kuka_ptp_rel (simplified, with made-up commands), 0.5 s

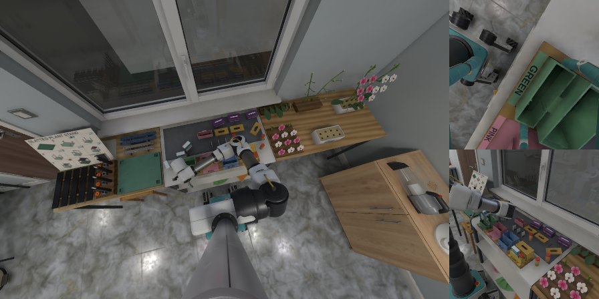R joints 59 1 -101 108 56 -91 110, 313 190 803, 1 0 -100, 100 2 1, 145, tips 0 -84 199, 66 37 199, -66 38 199. Torso joints 430. Base. Camera 36 -15 1930, 35 -8 -93, -22 -97 0

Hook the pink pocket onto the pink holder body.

GRIP(154.1)
SET_index({index_x 11.5, index_y 3.4, index_z -0.7})
SET_middle({middle_x -10.3, middle_y 2.5, middle_z -0.8})
